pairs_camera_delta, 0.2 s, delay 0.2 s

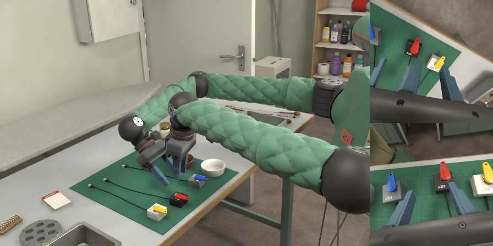R -44 177 1293, 64 76 -8, -51 35 -78, 60. L -16 143 1158, -7 89 45, -40 39 -83, 32. Camera 750, -6 -91 -40

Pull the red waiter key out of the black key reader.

R: position x=-14 y=+28 z=-10 rotation rx=+0.0 ry=+1.9 rz=-2.5 | L: position x=+21 y=+6 z=+45 rotation rx=+1.2 ry=+6.9 rz=+5.2
